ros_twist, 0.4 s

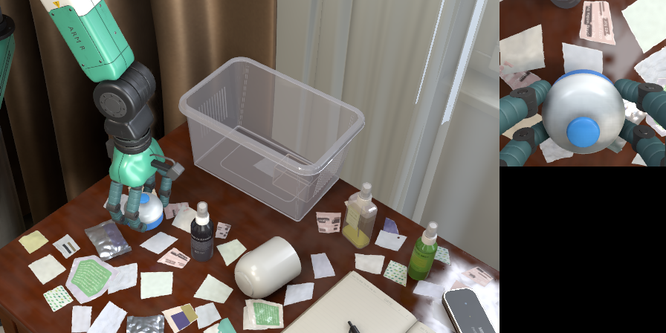R 282 437 72, 4 6 -100, 84 -55 0, 49, tips 19 -32 147, 18 33 147, -18 33 146, -18 -32 146. Camera 1154 497 1014, -71 10 -69, 9 99 5

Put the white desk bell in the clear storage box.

twist: {linear: {x: -0.077, y: 0.068, z: 0.196}, angular: {x: -0.01, y: 0.01, z: -0.09}}
gripper: {position: 0.035}
thumb: {thumb_x: 0.000, thumb_y: 0.000, thumb_z: 0.000}
index: {index_x: 0.000, index_y: 0.000, index_z: 0.000}
middle: {middle_x: 0.000, middle_y: 0.000, middle_z: 0.000}
ring: {ring_x: 0.000, ring_y: 0.000, ring_z: 0.000}
